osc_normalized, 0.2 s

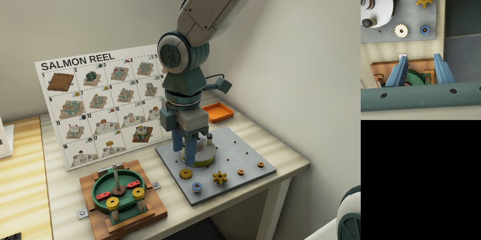R 423 43 915, 0 0 -100, -100 2 0, 43. Base. Camera 53 256 1268, 74 -41 -53, -49 -87 -1

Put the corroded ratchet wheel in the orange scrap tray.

[0.102, 0.215, 0.117, 0.000, 0.000, 0.000, 0.22, 0.000, 0.000, 0.000]
